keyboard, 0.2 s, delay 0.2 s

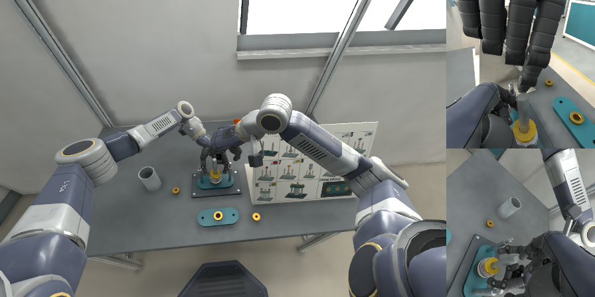R 4 444 337, 4 98 17, -99 1 17, 37, tips 15 11 124, 15 82 125, 6 43 74, -10 40 66, -21 39 60. L -30 542 348, 0 84 -54, -100 0 0, 37, tips 15 -11 125, 15 -83 126, 6 -44 75, -10 -40 66, -21 -39 60. Base. Head -5 50. Camera 646, 0 77 64, 100 0 0

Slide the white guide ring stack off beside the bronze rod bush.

R> f8 L> f15 s1
